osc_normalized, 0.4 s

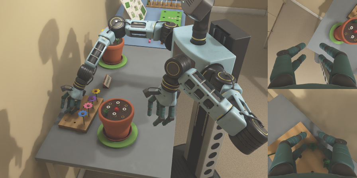R 648 -188 57, 55 14 -82, 25 -97 0, 29, tips 19 -22 131, 19 23 131, -19 23 131, -19 -23 131. L 360 272 330, 26 0 -96, 0 -100 0, 35, tips 19 26 131, 19 -26 131, -19 -26 131, -19 26 131. Base. Camera 686 914 1038, -27 -73 -63, -94 34 0

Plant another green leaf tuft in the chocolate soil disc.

[0.003, -0.002, -0.014, 0.009, -0.008, 0.014, 0.66, 0.000, 0.025, 0.007, 0.000, -0.037, 0.000, 0.000, -0.030, -0.001, 0.000, 0.032, 0.000, 0.000, 0.000, 0.000, 0.000, 0.000, 0.000, 0.36, 0.000, 0.000, 0.000, 0.000, 0.000, 0.000, 0.000, 0.000, 0.000, 0.000, 0.000, 0.000, 0.000, 0.000, 0.000]
